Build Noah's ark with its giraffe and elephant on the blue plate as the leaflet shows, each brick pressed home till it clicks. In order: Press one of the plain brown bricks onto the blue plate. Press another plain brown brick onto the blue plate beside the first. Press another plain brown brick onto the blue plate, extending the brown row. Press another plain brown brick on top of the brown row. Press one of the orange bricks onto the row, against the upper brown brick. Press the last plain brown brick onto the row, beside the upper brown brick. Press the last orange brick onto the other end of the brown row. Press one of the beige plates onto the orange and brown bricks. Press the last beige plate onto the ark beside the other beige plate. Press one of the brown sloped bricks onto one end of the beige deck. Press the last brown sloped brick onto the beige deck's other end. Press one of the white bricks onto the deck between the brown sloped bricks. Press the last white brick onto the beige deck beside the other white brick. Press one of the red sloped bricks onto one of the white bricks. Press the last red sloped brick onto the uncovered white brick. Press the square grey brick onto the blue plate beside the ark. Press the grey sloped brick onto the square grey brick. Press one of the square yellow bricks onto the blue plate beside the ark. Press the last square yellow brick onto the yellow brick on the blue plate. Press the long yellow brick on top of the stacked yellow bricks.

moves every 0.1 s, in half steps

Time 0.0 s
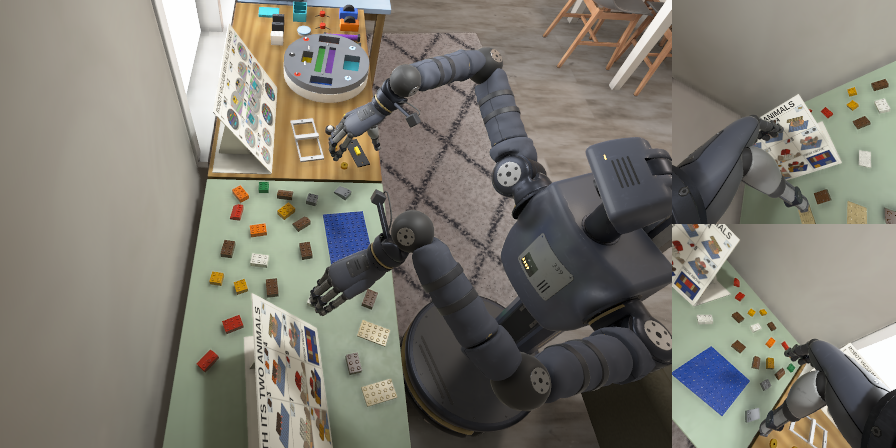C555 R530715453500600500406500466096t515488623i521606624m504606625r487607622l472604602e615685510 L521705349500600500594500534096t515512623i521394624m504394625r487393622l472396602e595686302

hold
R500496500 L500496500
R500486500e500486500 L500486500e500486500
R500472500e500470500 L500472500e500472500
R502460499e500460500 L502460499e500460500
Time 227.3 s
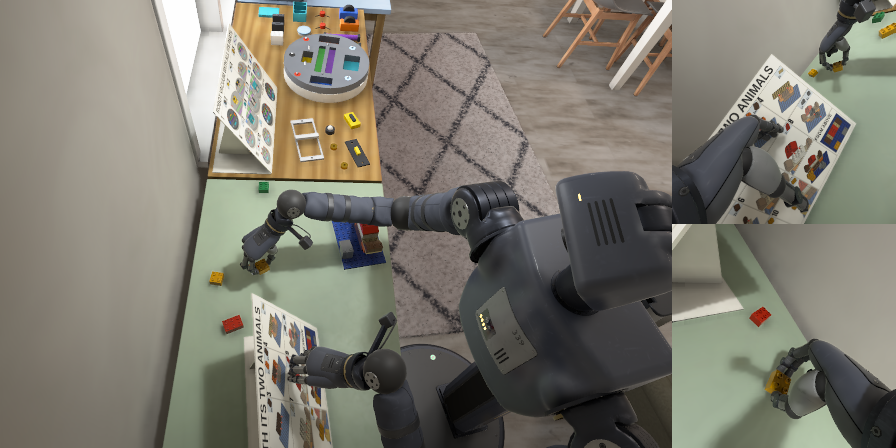C555 R471774397500600501418500443026t515526624i523567625m506567625r490540559l479539554e567738425 L514737316500600500594500467096t515512623i521394624m504394625r487393622l472396602e566732246

R576490564500444497500e540466558
R577494565502444499500e537468550
R576496567499444498500e533468545
R577498568499444498500t501517496r499501499l500501499
R576500567500444497500
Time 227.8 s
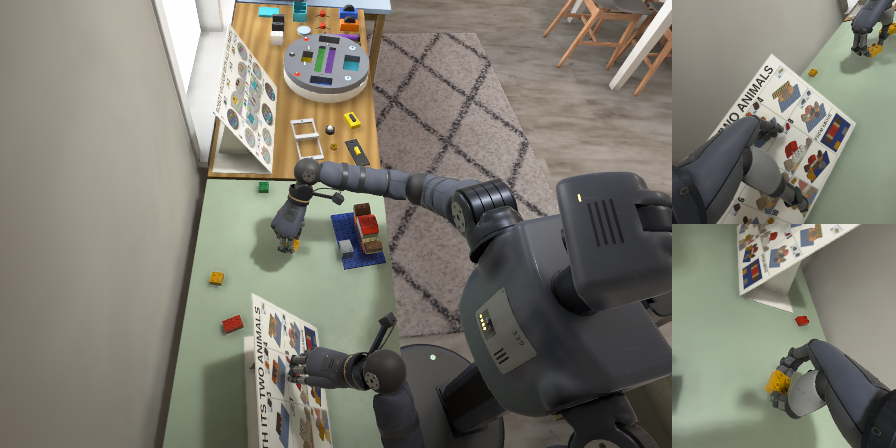C555 R493771416500600500461500408026t515525624i523567625m506567625r490541557l479541552e577730438 L514737316500600500594500467096t515512623i521394624m504394625r487393622l472396602e566732246

R576500567502444499500
R577502565500444500500
R579506567500446497500
R576510567500448497500
R569514562500458497500
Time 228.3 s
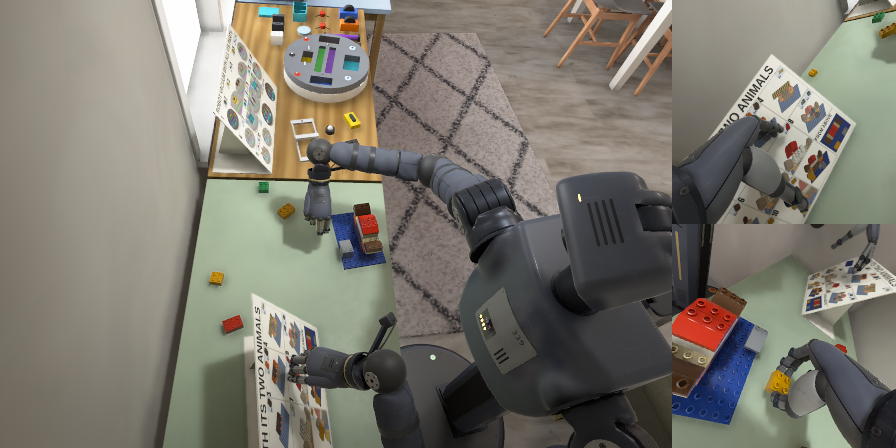C555 R511772432499600501505501400026t515525624i523567625m506567625r490542556l478541551e584721446 L514737316500600500594500467096t515512623i521394624m504394625r487393622l472396602e566732246

R561518553502472499500e528470521
R547522539502486499500e524472519
R528524523e513486510
R513520510e506498500
R504510505
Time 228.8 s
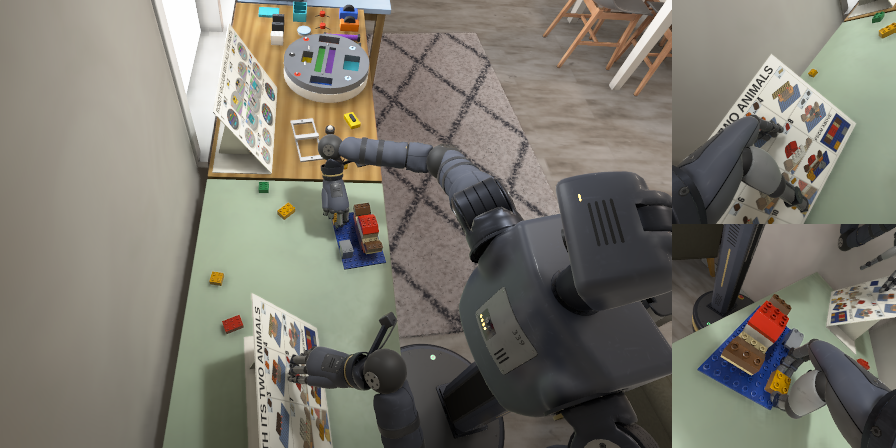C555 R524777443500600501523501403026t515525624i523567625m506567625r490542556l478541551e589716450 L514737316500600500594500467096t515512623i521394624m504394625r487393622l472396602e566732246

R501504502
hold
hold
R499502498499500498500
R499506498497498500500
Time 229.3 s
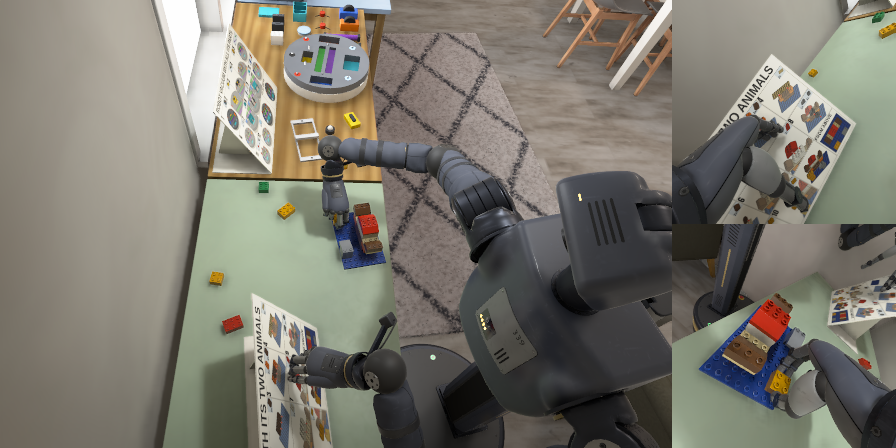C555 R524778443500600501523501403026t515525624i523567625m506567625r490542556l478541551e588716449 L514737316500600500594500467096t515512623i521394624m504394625r487393622l472396602e566732246

R500508500
R500508500
R500508500
hold
R502504499
hold
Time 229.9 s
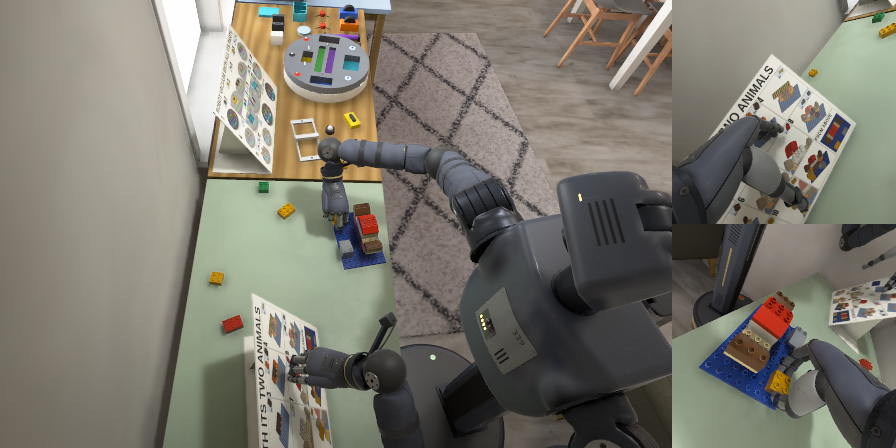C555 R524780443500600500524500403026t515525624i523567625m506567625r490542556l478541551e588717449 L514737316500600500594500467096t515512623i521394624m504394625r487393622l472396602e566732246

hold
R500510500t501521494i499490497m499491497r500501500
R500516500t502530490i499486496m499487495
R500520500t502531489m499486495
R500522500t503532488i498485495m500485494r500501499
R500522500l500501500
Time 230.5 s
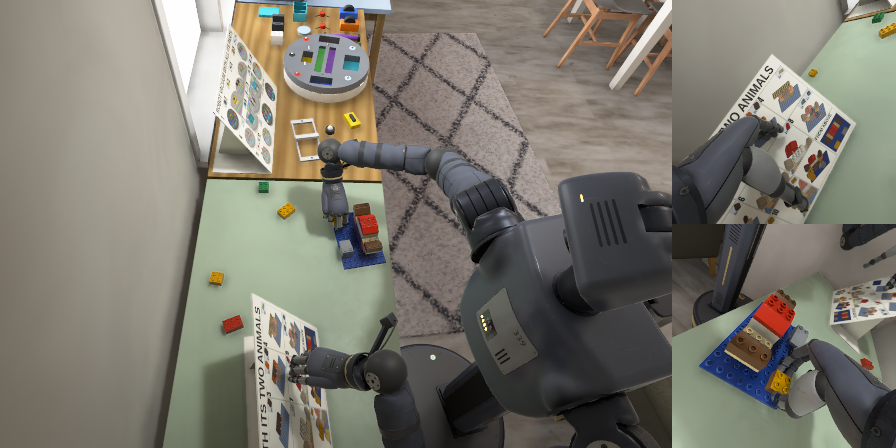C555 R524781443500600500524500403025t515526624i524566625m506566624r490543556l478541551e587717449 L515737316500600500594500467096t515512623i521394624m504394625r487393622l472396602e566732246

R502524499
R501524502
R501522502
R501516502
R501510502t503525492i499489497m499490497
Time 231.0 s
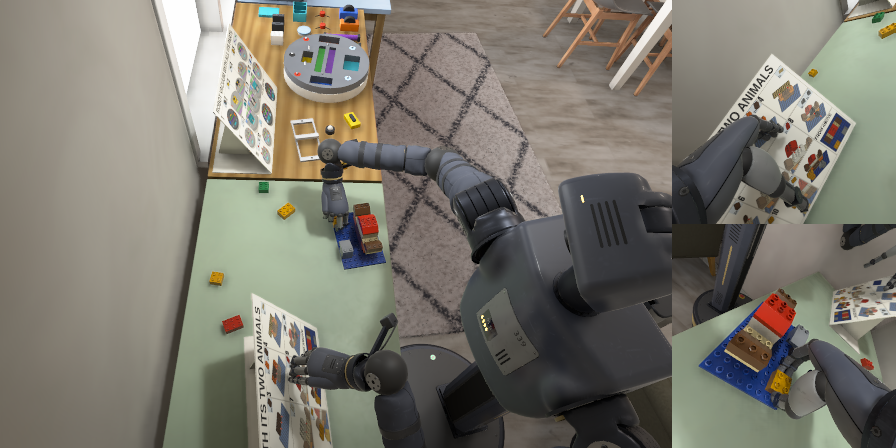C555 R524781443500600500524500403025t515525624i524566625m507566624r490543556l478542551e587717449 L515737316500600500594500467096t515512623i521394624m504394625r487393622l472396602e566732246

R501504502t501509498i500496499m500496499
R501502502t500499500i500501500m500501500
R500500500t500498500i500502500m500502500
R500498500t500497500i500503500m500503500
Rt500496500i500504500m500503500
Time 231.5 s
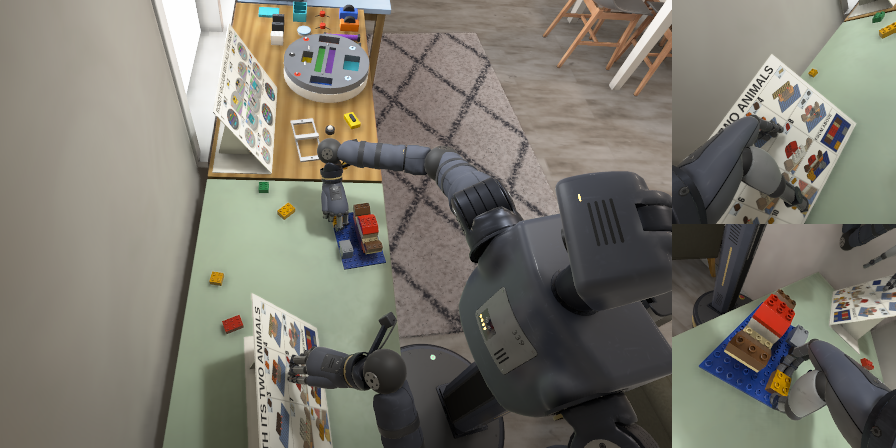C555 R524781443500600500524500403032t515522624i524569625m507569624r490543556l478542551e588717449 L514737316500600500594500467096t515512623i521394624m504394625r487393622l472396602e566732246

R500498500t500494500i500506500m500506500r500498503l501498503
Rt500496500m500505501r500496505l500499503
Ri500504500m500504501r500499505l500499504
R500494500r500499503l500499502
R493474495r500500502l501498504
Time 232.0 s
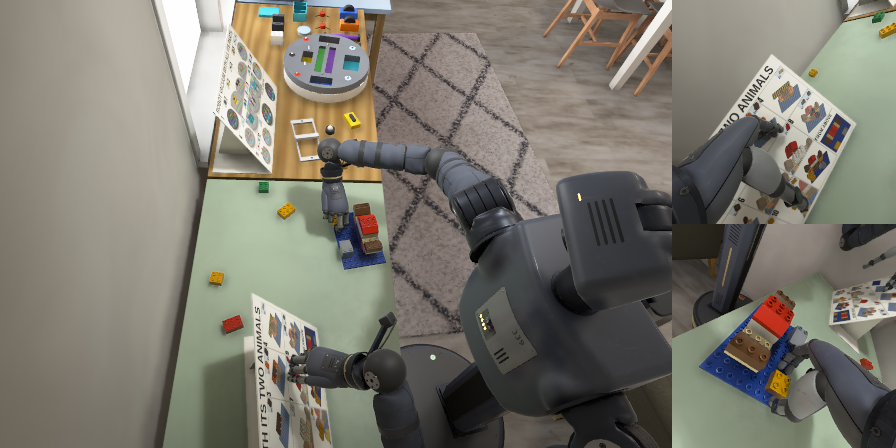C555 R524780443500600500524500403042t515518624i524575625m507575625r490541561l478540555e588717449 L514737316500600500594500467096t515512623i521394624m504394625r487393622l472396602e566732246

R481454487500504500500m499501500r500500502
R457446471499518498500r500500502l501499503
R435446458499532498500r500500502
R424458452500544500500r500500502l500500502
R423472453500554500500r500500502
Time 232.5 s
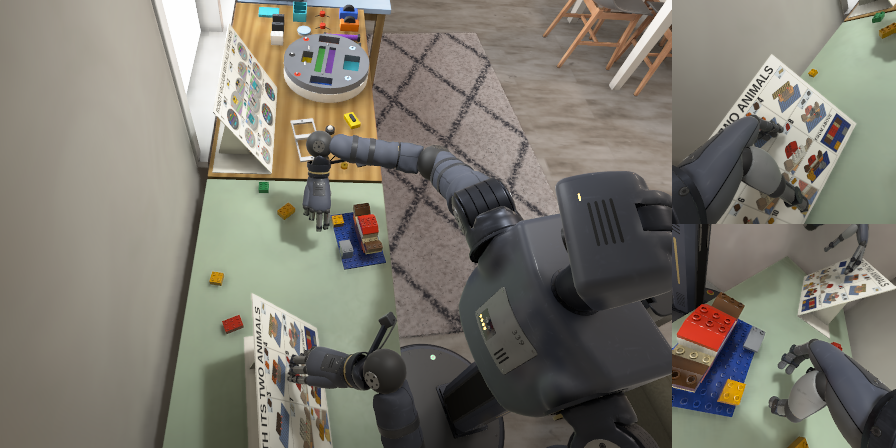C555 R509767433501600500498500400043t515518624i524576625m506576625r490540565l479539559e583717449 L514737316500600500594500467096t515512623i521394624m504394625r487393622l472396602e566732246

R426480453500558500500r500500502
R424484452501556502500
R423488450500556503500
R423492450498558501500e477516486
R421494452500558500500e473516484
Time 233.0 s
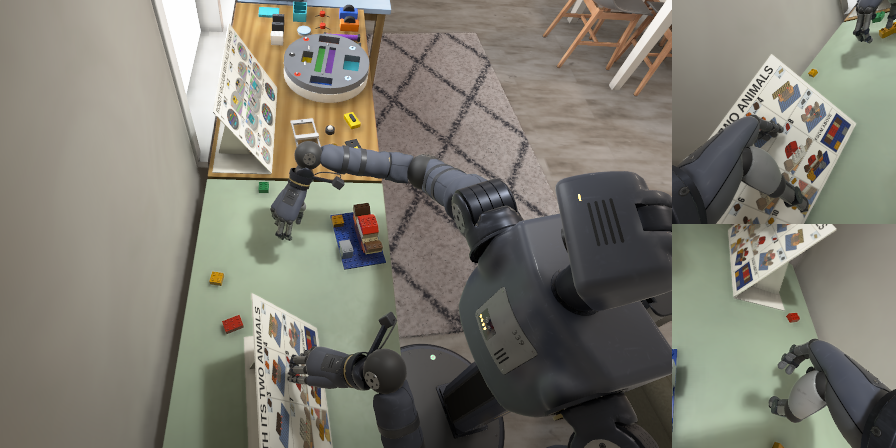C555 R491764422501600499452500412043t515518624i524576625m506576625r490540566l478539560e577722445 L514737316500600500594500467096t515512623i521394624m504394625r487393622l472396602e566732246

R421496452501558502500
R420498450501558502500
R423500450500556503500
R423500450500556503500
R421502452501558502500
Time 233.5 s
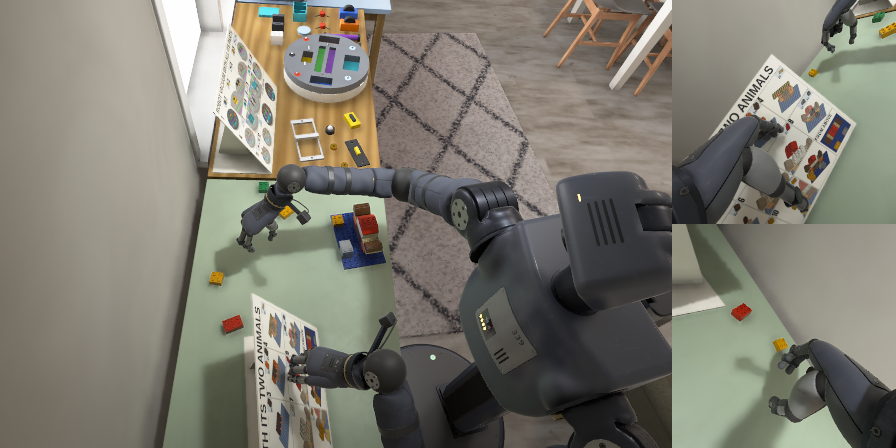C555 R470763409501600499415500448043t515518624i524576625m506576625r490540566l478539560e565727437 L514737316500600500594500467096t515512623i521394624m504394625r487393622l472396602e566732246

R420506450501558502500
R422508449501556502500
R423514450501556502500
R424518452501554502500
R432526455503542500500
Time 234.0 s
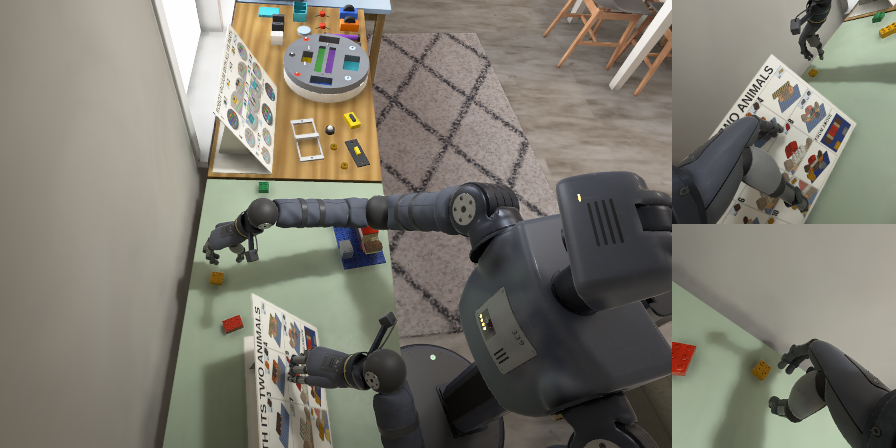C555 R447766395500600499400500501043t515518624i524576625m506576625r490540566l478539560e548734418 L514737316500600500594500467096t515512623i521394624m504394625r487393622l472396602e566732246

R445534463503526500500
R465538478501512502500
R482534489500504500500
R496520495
hold
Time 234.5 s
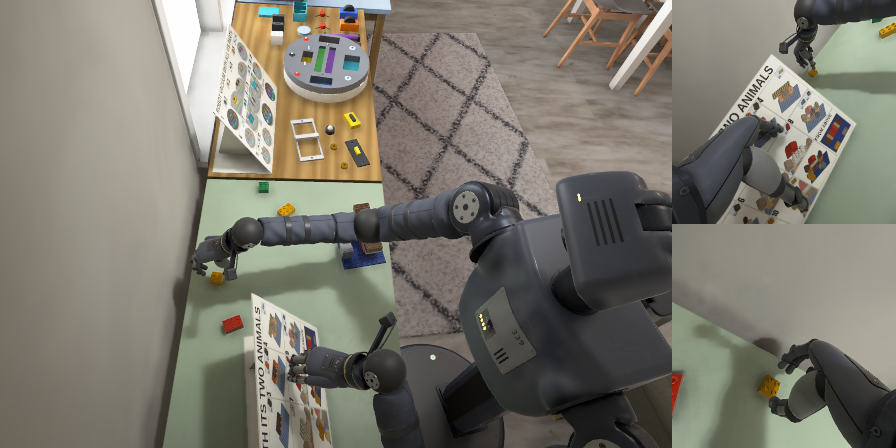C555 R440773390501600500400501509043t515518624i524576625m506576625r490540566l478539560e541735408 L514737316500600500594500467096t515512623i521394624m504394625r487393622l472396602e566732246

R500500500501500502500
R500500500
hold
hold
hold
R500512500500502500500
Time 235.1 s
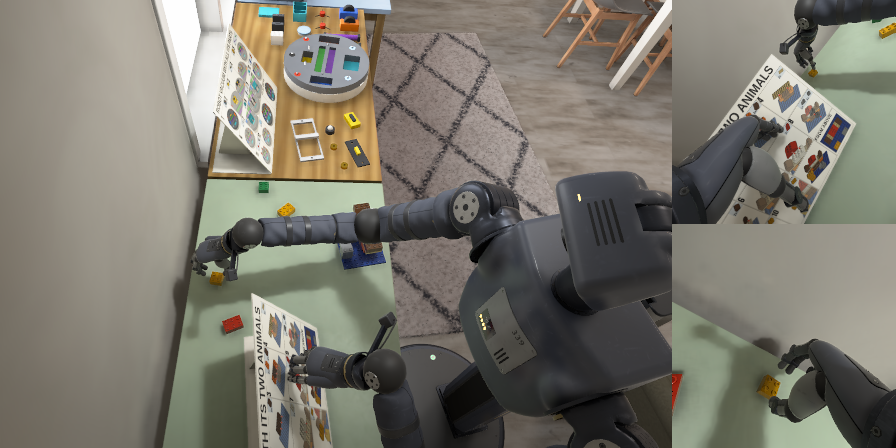C555 R440773390500600500400500510043t515518624i524576625m506576625r490540566l478539560e542735408 L514737316500600500594500467096t515512623i521394624m504394625r487393622l472396602e566732246

R500524500
R500532500
R500532500
R500526500
R501518502t500504500i500497500m500496500
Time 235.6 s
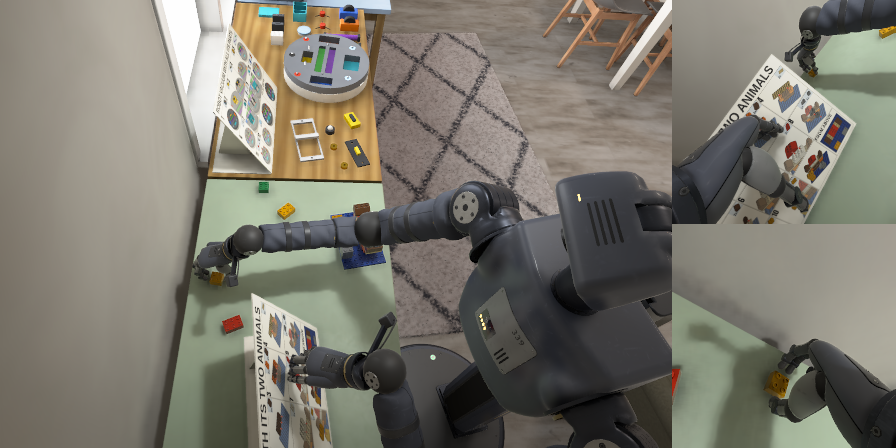C555 R440781390500600500401500510043t515518624i524576625m506576625r490540566l478539560e542736406 L514737316500600500594500467096t515512623i521394624m504394625r487393622l472396602e566732246

R501510502t500505500i500496500
R500506500m500496500
Rt500504500i500496500m500496500
R500500500t500503500m500496500
Rt500503500i500497500m500496500
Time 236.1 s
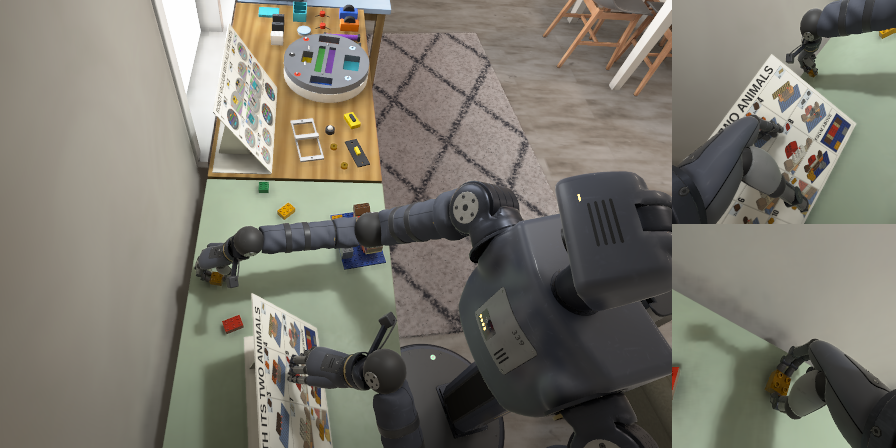C555 R440782390500600500401500510031t515524624i524570625m506569625r490540566l478539560e543736406 L514737316500600500594500467096t515512623i521394624m504394625r487393622l472396602e566732246

Rt500503500i500497500m500496500
Rt500499500i500497500m501500500
Ri500496500
Rt501507499i499499500m500497499r500500499l501500499
Rt501515497i499497499m499493498r500500497l501500497
R503498500t502521495i499494498m499491497
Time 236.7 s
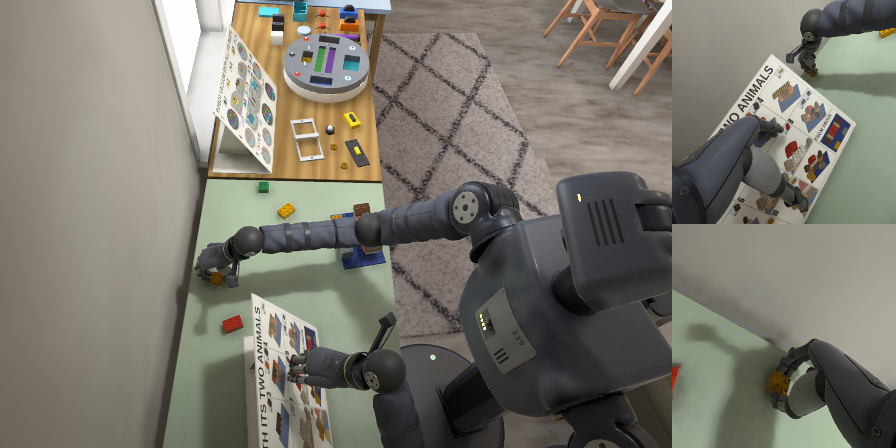C555 R440782390500600500401500510028t515525624i524568625m506568625r490540565l479539559e543736406 L514737316500600500594500467096t515512623i521394624m504394625r487393622l472396602e566732246

R515482508t501518495r500500497
R530464519500502500500t501518495i499491498m500490497r500500497l501500497
R551458535500512500500
R572466544499522498500r500500497
R577474547499530498500r500500497l500500498
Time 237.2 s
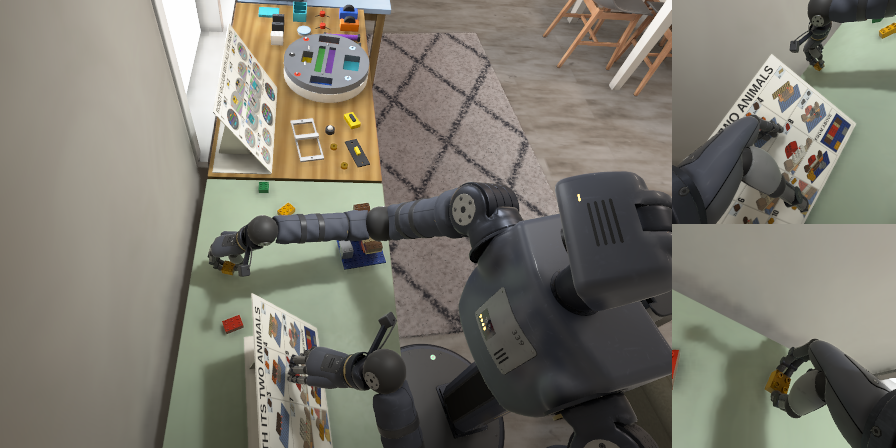C555 R451775397500600500402500519026t515526624i524568625m506567625r490540561l479539555e551738413 L514737316500600500594500467096t515512623i521394624m504394625r487393622l472396602e566732246

R574480547500534500500
R573484548500536500500
R574488547500538500500r500501498l500501499
R574490547500538497500
R574492547500538497500
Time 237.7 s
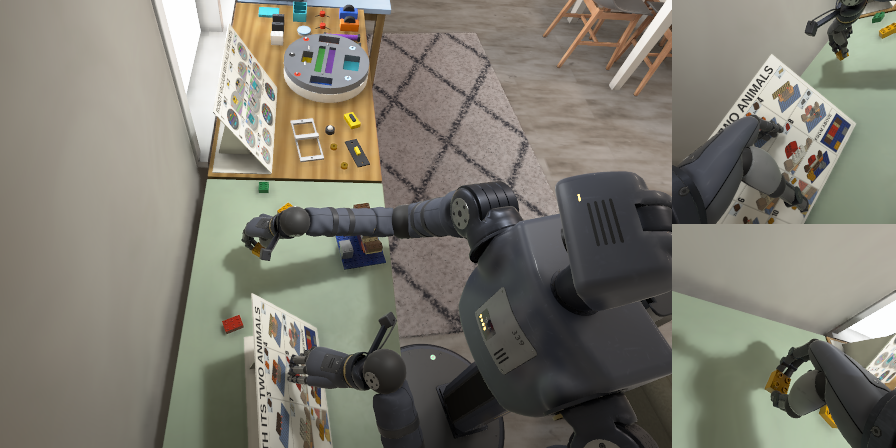C555 R470770410500600500413500549026t515526624i524568625m506567625r490541557l479540552e567743418 L514737316500600500594500467096t515512623i521394624m504394625r487393622l472396602e566732246

R573494545500538500500r499501499l500501499
R574494547500538500500
R574494547500538500500
R574496547500538497500r500501499l500501499
R574498547500538497500
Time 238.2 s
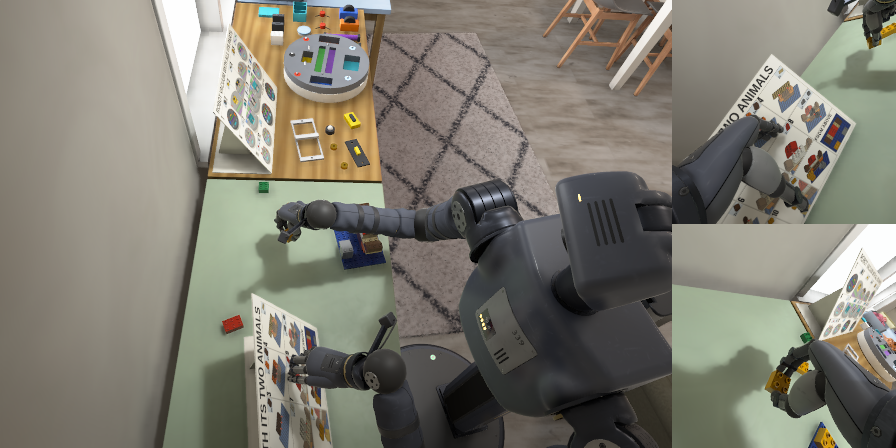C555 R490768422499600500435500576026t515526624i524568625m506567625r490542557l478541551e582745418 L514737316500600500594500467096t515512623i521394624m504394625r487393622l472396602e566732246

R574498547502538499500
R576498545500538500500
R576500545499536498500
R576504548500536497500
R573506548502534499500e550498494
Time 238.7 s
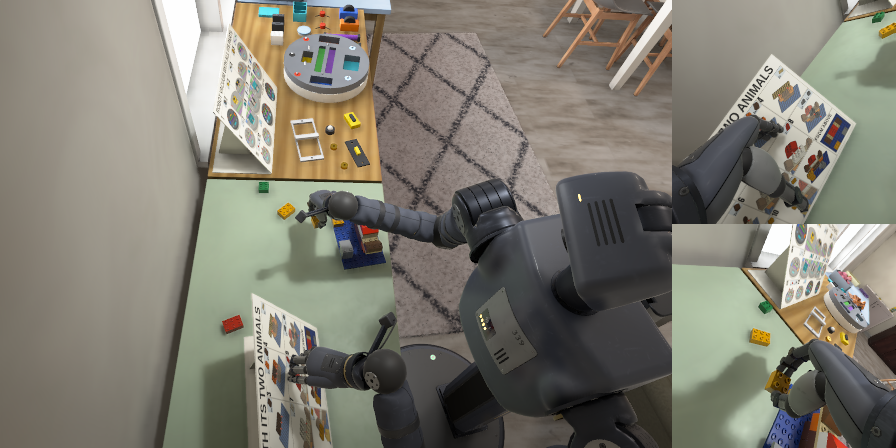C555 R508768434499600499461500592026t515526624i524568625m506567625r490542556l478542551e596747414 L514737316500600500594500467096t515512623i521394624m504394625r487393622l472396602e566732246

R568512542500522500500
R558516534500512500500
R539520524
R523522514502502499500
R509514508
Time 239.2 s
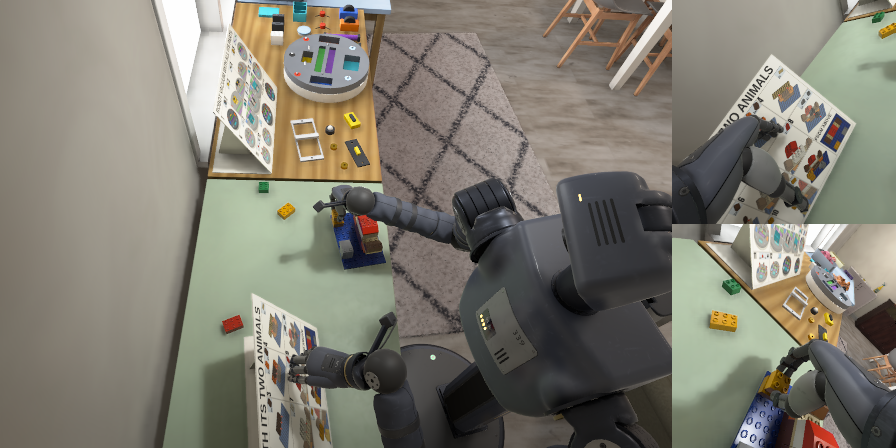C555 R523772443499600500476500597026t515526624i524568625m506567625r490542556l478542551e608745412 L514737316500600500594500467096t515512623i521394624m504394625r487393622l472396602e566732246

hold
Rt500517495r500501500
hold
hold
R500504497502498499500
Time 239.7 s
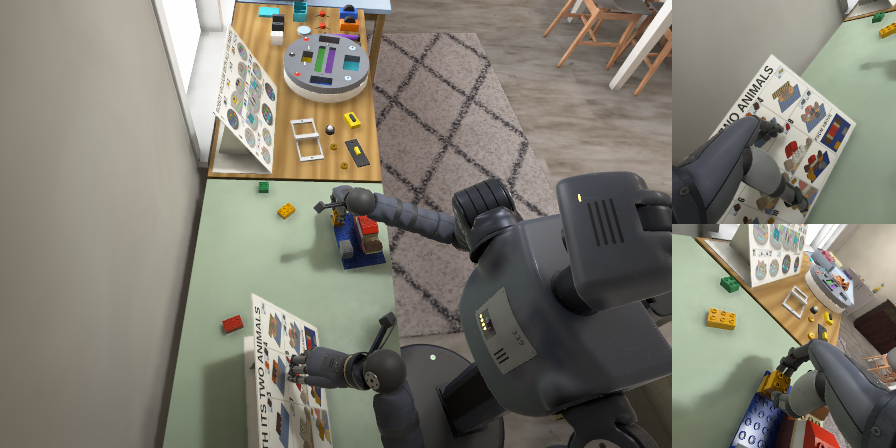C555 R524773444500600500476500597026t514526624i524567625m506567625r490543556l478542551e608745412 L514737316500600500594500467096t515512623i521394624m504394625r487393622l472396602e566732246

R499506496502496499500
R500508497
R500508500
R500506500
R500504500
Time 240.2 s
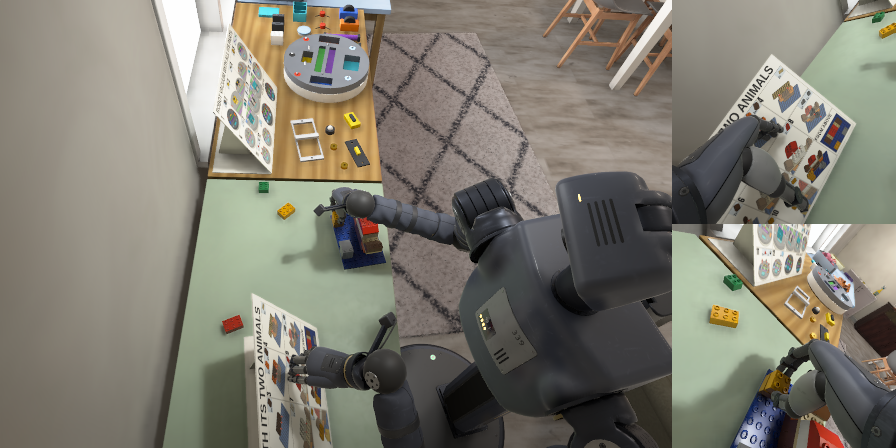C555 R523775443500600501474499597026t514526624i524567625m506567625r490543556l478542551e609745412 L514737316500600500594500467096t515512623i521394624m504394625r487393622l472396602e566732246

R502504499
hold
hold
R500510500t502526491i499488496m499486494
R500516500t503530489i498486495m499484493
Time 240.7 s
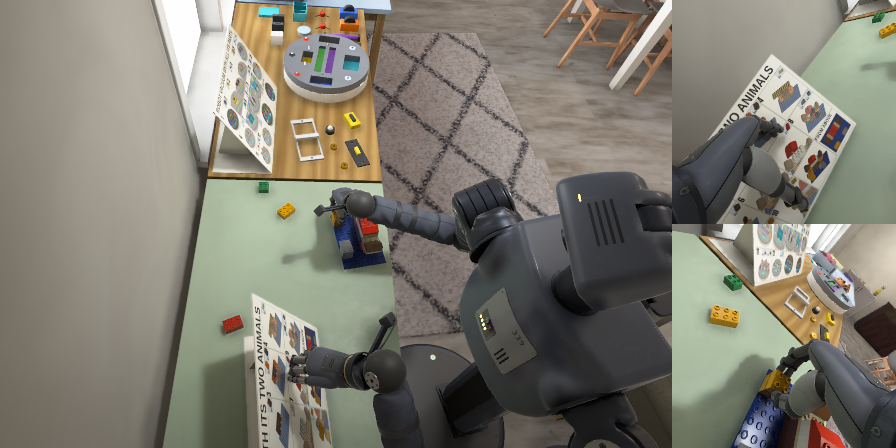C555 R523775443500600501474499597026t514526624i524567625m506567625r490543556l478542551e609745412 L514737316500600500594500467096t515512623i521394624m504394625r487393622l472396602e566732246

R502518499t503531489i498485496
R502522499m500484494
R502522499
R502524499t504532488
hold
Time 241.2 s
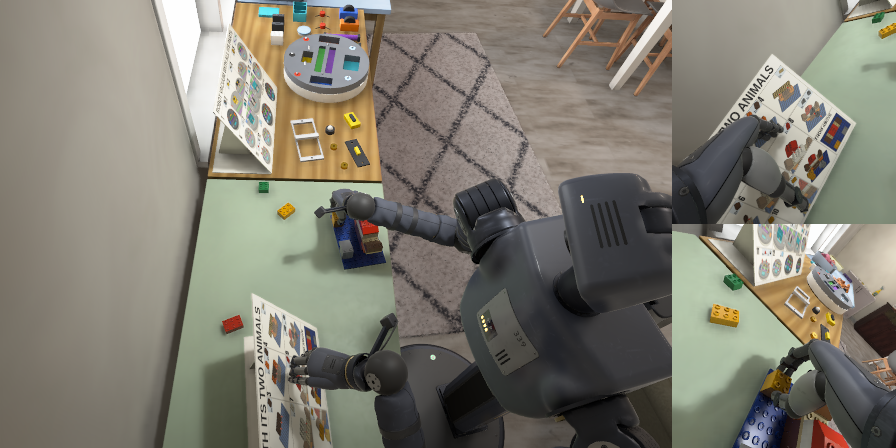C555 R523776443499600502474498597025t515527624i523567625m507567625r490543556l478542551e609745411 L515737316500600500594500467096t515512623i521394624m504394625r487393622l472396602e566732246

hold
R500518500
R500510500t503524492i499489497m499488496
R500506500t501508498i500496499m500496499
R500504500t500499500i500501500m500501500
R500500500t500498500i500502500m500502500
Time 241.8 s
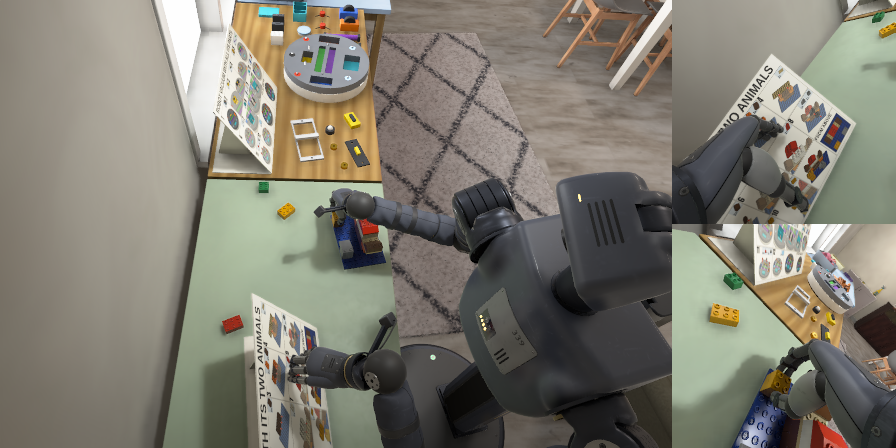C555 R524776443500600501474499597028t515525624i524568625m507568625r490543556l478542551e609746411 L514737316500600500594500467096t515512623i521394624m504394625r487393622l472396602e566732246

R502498499t500497500i500503500m500503500
Rt500496500i500504500m500504500
Rt500494500i500507500m500507500r500498503l500499504
Ri500505500m500505500r500497504l500499503
Rr500499505l501498506
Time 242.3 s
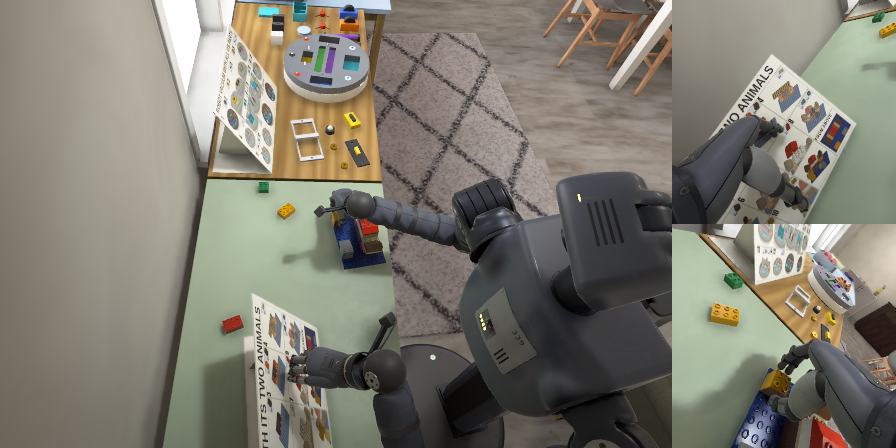C555 R524776443500600501474499597041t515519624i524575625m507575625r490541559l478541553e609746411 L514737316500600500594500467096t515512623i521394624m504394625r487393622l472396602e566732246

R498496501r500499503l500500503e499496508
R496476501l500500503
R490454503500496500500r500500502l500500502
R470440508500488500500r500500502
R448440513500478500500r500500502
